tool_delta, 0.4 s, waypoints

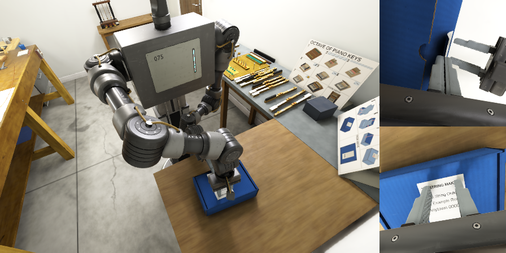R 69 715 298, 3 100 -8, -95 0 -32, 36. L 38 721 391, 39 30 -87, 10 -95 -29, 0. Base. Camera 1632, -7 73 68, 99 10 0

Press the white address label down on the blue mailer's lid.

R498499514500500500500 L499500500500500500500 B500500500
